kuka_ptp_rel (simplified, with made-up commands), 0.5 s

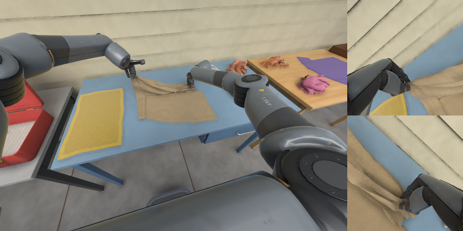R joints 71 42 -86 44 86 -34 18, 791 -315 846, 0 0 -100, 100 7 0, 0, tips 16 34 125, 24 49 124, 6 51 126, -13 47 121. L joints 104 34 -115 52 -87 36 -130, 777 61 999, 17 -1 -99, -99 -1 -17, 0, tips 17 -41 124, 24 -57 126, 6 -58 126, -13 -49 121. Torso joints 643. Base. Head -14 52. Camera 123 -19 1392, 60 -15 -78, -25 -97 0

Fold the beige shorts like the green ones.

R: PTP_REL {A1 0.90, A2 3.11, A3 -0.10, A4 4.53, A5 -1.52, A6 -0.70, A7 2.59}
L: PTP_REL {A1 0.11, A2 0.08, A3 -0.06, A4 0.20, A5 -0.09, A6 0.00, A7 0.18}
L: GRIP(0.0)
